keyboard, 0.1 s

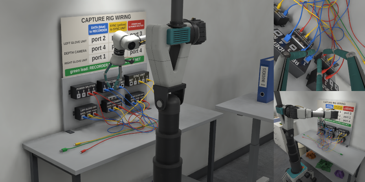R -132 600 2331, -17 97 18, -46 8 -88, 26, tips 0 -20 199, 17 10 199, -16 10 199. Base. Camera 843, 0 26 97, 100 -1 0

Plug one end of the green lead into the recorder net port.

> a9 f5 s19 q4
